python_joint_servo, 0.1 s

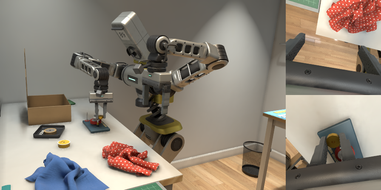R joints 105 4 -95 104 -76 82 -158, 316 65 88, 0 1 -100, 97 -24 0, 25. L joints 25 126 -16 101 124 -96 0, 280 485 248, 0 0 -100, 0 -100 0, 110. Torso joints 319. Base. Camera 736 1173 477, -50 -84 -23, -86 50 5
right.servo_j([1.837, 0.067, -1.662, 1.816, -1.334, 1.431, -2.753])
right.gripper.move(0.025)
left.servo_j([0.443, 2.195, -0.278, 1.758, 2.167, -1.680, -0.006])
left.gripper.move(0.110)
torso.move(0.319)
base.move(0.000, 0.000, 0.000)

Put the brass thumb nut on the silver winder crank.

right.servo_j([1.868, 0.223, -1.632, 1.944, -1.297, 1.472, -2.811])
right.gripper.move(0.000)
